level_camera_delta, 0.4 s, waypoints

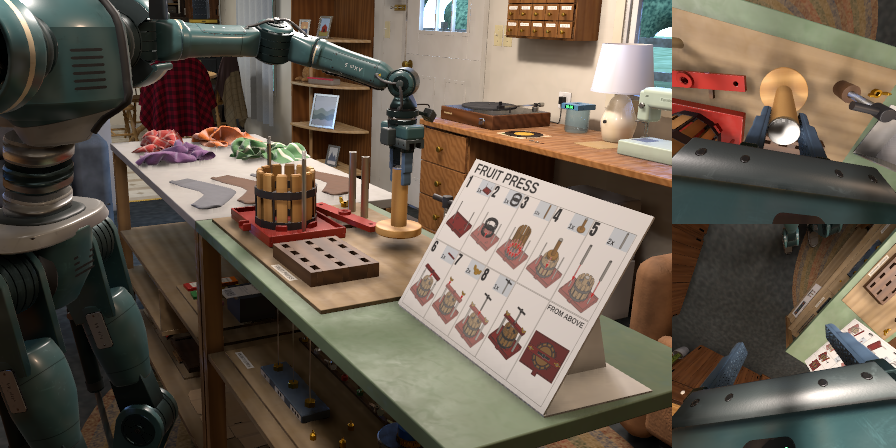R -192 0 951, 0 100 0, 24 0 97, 110. L 147 352 1599, 0 100 0, 44 0 -90, 36. Base. Camera 519, 0 28 96, 100 -1 0

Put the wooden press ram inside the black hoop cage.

R499500500500500500500 L443397526500500500465
